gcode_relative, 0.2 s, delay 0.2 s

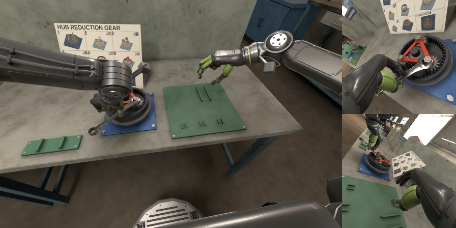R 519 -224 163, 17 37 -91, 38 83 41, 45, tips 15 17 125, 24 77 125, 7 77 125, -10 40 66, -21 39 59. L 451 127 106, 0 1 -100, -73 -69 0, 13, tips 15 -32 125, 23 -60 126, 7 -61 125, -10 -43 56, -22 -42 51. Base. Head -9 50. Camera 100 -15 484, 63 -10 -77, -16 -99 0

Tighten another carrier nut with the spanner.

T1 G91 G1 X0.0 Y0.0 Z0.0 A0.0 B0.0 C0.0 S45.5
T2 G91 G1 X-3.3 Y6.4 Z13.4 A0.0 B-0.1 C-0.3 S0.0
